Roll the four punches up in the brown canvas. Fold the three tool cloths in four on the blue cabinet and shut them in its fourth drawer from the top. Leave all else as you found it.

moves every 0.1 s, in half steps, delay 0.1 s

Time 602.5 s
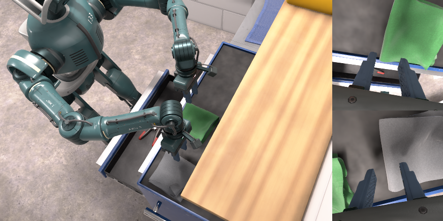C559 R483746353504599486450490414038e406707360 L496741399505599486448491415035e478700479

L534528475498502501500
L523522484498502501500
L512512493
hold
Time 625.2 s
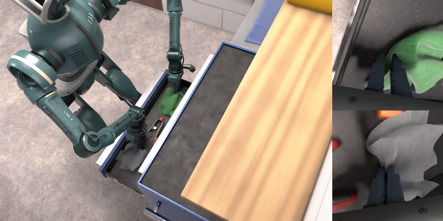C559 R424849402486591461455459421003e396759370 L472849480497594466472466410010e477739547

R502508503
R502508503498500501500
R502508503
R501508502498502501500
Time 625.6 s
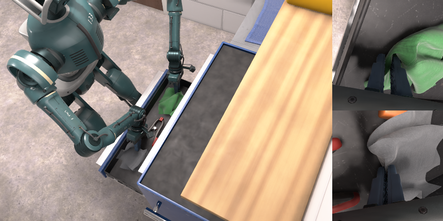C559 R424851403485591460455458421003e397760372 L472849480497594466472466410010e477739547

R501506502
R503504501
hold
R500502500
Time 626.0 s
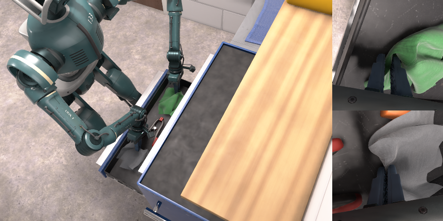C559 R424851404485590460454458422003e397761373 L472849480497594466472466410010e477739547

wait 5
R501498502500500500512
R502496503
hold
hold
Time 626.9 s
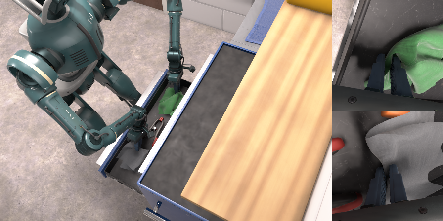C559 R425851404485590460454458422015e397761373 L472849480497594466472466410010e477739547

hold
R503498501
R505496504500498500504
R505490509
R505486509499500498500
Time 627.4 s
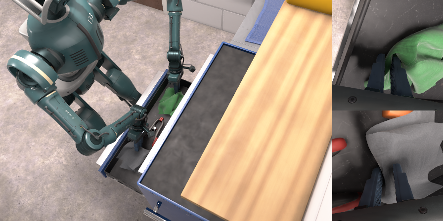C559 R425850405485590460455458421019e398760373 L472849480497594466472466410010e477739547

R506484510502500496500
R507480512507500496503
R504474511510500494500e499482482
R502472511512498493500
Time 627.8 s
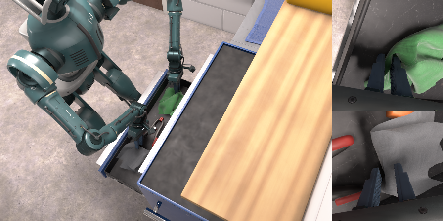C559 R427846407487592463454462420022e398758371 L472849480497594466472466410010e477739547

R497468506517496493500
R494462501521494492500
R486458496524492493500
R483456494524492493500
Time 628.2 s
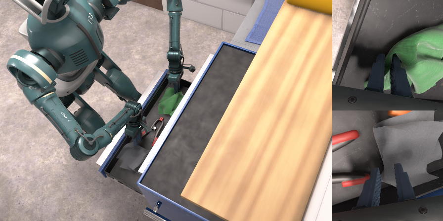C559 R425838408494597476455476414022e391752361 L472849480496594465472466410010e477739547

R483462491519494493500
R486472492513496495500
R491484496
hold
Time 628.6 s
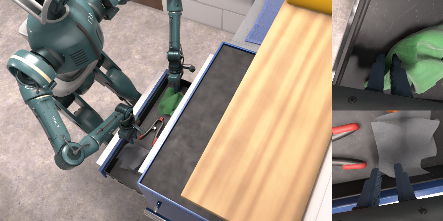C559 R422830406499599489458489410022e384747354 L472849480497594466472466410010e477739547

R502500499500500500500
hold
R500500500
R503496505500494500500
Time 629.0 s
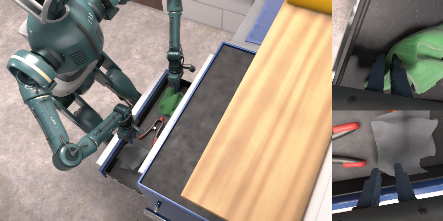C559 R422830406499599489458490410022e384747354 L472849480497594466472466410010e477739547

R509490511502486499500
R516484516504478500500
R519482521506472499500e523484503
R521480525505470497500
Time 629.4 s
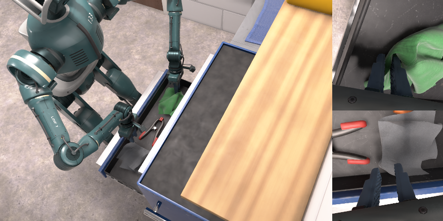C559 R424828409501600491470492405022e387745354 L472849480497594466472466410010e477739547

R521480525505470497500
R521484525506470499500
R522486526506470499500
R522488526505470497500
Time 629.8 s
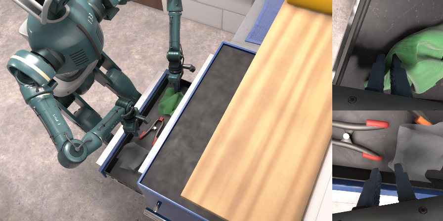C559 R429824415504600496493496400022e392743355 L472849480497594466472466410010e477739547

R522492526505470497500
R522496526503470498500
R522496526503470498500
R522498526503468498500
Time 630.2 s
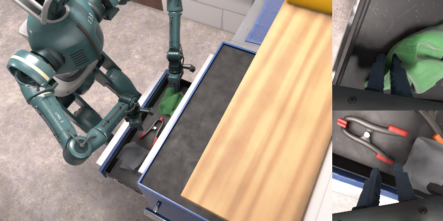C559 R434822421507600501517499401022e396742358 L472849480497594466472466410010e477739547

R522500526503470498500e526492517
R522502526501470497500e527492519
R523502528501470497500e527492519
R523502528502470496500e524494518
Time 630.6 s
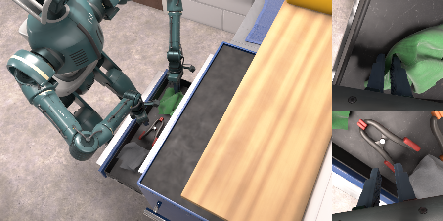C559 R440822428508600504542501409022e402740362 L472849480497594466472466410010e477739546

R523502528502470496500e520500518
R523504528501470497500e522500522
R524504530502468499500
R523506528502468499500
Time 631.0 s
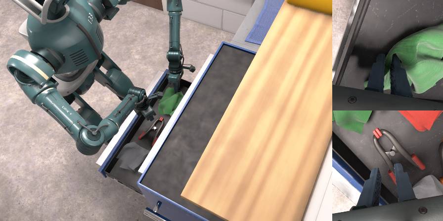C559 R444823433509599507560501420022e408740367 L472849480497594466472466410010e477739547

R522508529502470496500
R519508524502476496500
R514506515501484497500
R507502508500492500500
